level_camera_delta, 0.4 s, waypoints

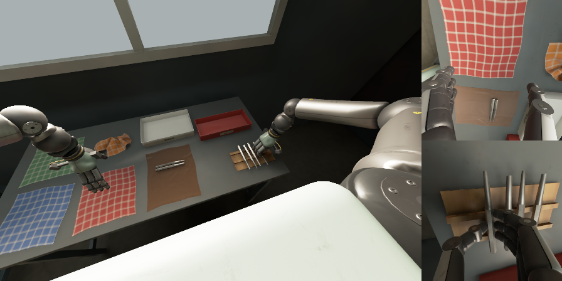R 284 691 426, -19 98 -6, -93 -20 -31, 9, tips 0 -16 144, 23 11 146, 0 11 146, -23 11 146. L -460 561 243, 0 100 0, -31 -1 95, 126, tips 0 76 145, 23 -74 147, 0 -74 147, -23 -74 147. Base. Head -18 54. Camera 1548, 0 81 59, 100 0 0

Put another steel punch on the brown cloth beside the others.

R489468500500500500492t500512495i500492497m500493497r500492496 L500500500500500500500 B500500500
